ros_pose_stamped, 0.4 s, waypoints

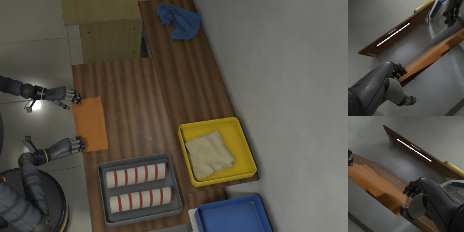R 389 3 895, 66 21 -72, 71 15 69, 35, tips 15 21 124, 21 72 125, 4 72 125, -13 73 121, -27 75 109. L 395 263 842, 70 -20 -69, -66 20 -72, 68, tips 15 -6 125, 20 -89 126, 4 -89 126, -13 -88 121, -28 -90 109. Base. Camera 442 -819 2424, 23 50 -84, 96 -24 12
right_pose: {position: {x: 0.3885, y: 0.0032, z: 0.8948}, orientation: {x: 0.575, y: 0.729, z: 0.308, w: 0.207}}
right_gripper: {position: 0.0355}
right_thumb: {thumb_x: 0.0149, thumb_y: 0.0214, thumb_z: 0.1243}
right_index: {index_x: 0.0210, index_y: 0.0720, index_z: 0.1252}
right_middle: {middle_x: 0.0040, middle_y: 0.0718, middle_z: 0.1250}
right_ring: {ring_x: -0.0127, ring_y: 0.0728, ring_z: 0.1214}
right_little: {little_x: -0.0273, little_y: 0.0748, little_z: 0.1094}
left_pose: {position: {x: 0.3946, y: 0.2625, z: 0.8417}, orientation: {x: -0.551, y: 0.736, z: -0.314, w: 0.238}}
left_gripper: {position: 0.0685}
left_thumb: {thumb_x: 0.0154, thumb_y: -0.0056, thumb_z: 0.1248}
left_index: {index_x: 0.0202, index_y: -0.0890, index_z: 0.1256}
left_middle: {middle_x: 0.0041, middle_y: -0.0893, middle_z: 0.1257}
left_ring: {ring_x: -0.0129, ring_y: -0.0884, ring_z: 0.1214}
left_little: {little_x: -0.0275, little_y: -0.0902, little_z: 0.1089}
base: {forward: 0.0000, left: 0.0000, turn_left: 0.000}

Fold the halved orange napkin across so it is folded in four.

right_pose: {position: {x: 0.3890, y: 0.0035, z: 0.8948}, orientation: {x: 0.575, y: 0.728, z: 0.311, w: 0.205}}
right_thumb: {thumb_x: 0.0151, thumb_y: 0.0219, thumb_z: 0.1243}
right_index: {index_x: 0.0210, index_y: 0.0716, index_z: 0.1251}
right_middle: {middle_x: 0.0041, middle_y: 0.0719, middle_z: 0.1249}
right_ring: {ring_x: -0.0126, ring_y: 0.0724, ring_z: 0.1213}
right_little: {little_x: -0.0274, little_y: 0.0744, little_z: 0.1094}
left_pose: {position: {x: 0.3877, y: 0.2635, z: 0.8345}, orientation: {x: -0.551, y: 0.743, z: -0.306, w: 0.227}}
left_gripper: {position: 0.0531}
left_thumb: {thumb_x: 0.0155, thumb_y: -0.0056, thumb_z: 0.1248}
left_index: {index_x: 0.0207, index_y: -0.0795, index_z: 0.1256}
left_middle: {middle_x: 0.0045, middle_y: -0.0786, middle_z: 0.1250}
left_ring: {ring_x: -0.0129, ring_y: -0.0886, ring_z: 0.1214}
left_little: {little_x: -0.0275, little_y: -0.0903, little_z: 0.1092}
base: {forward: 0.0001, left: 0.0000, turn_left: 0.000}
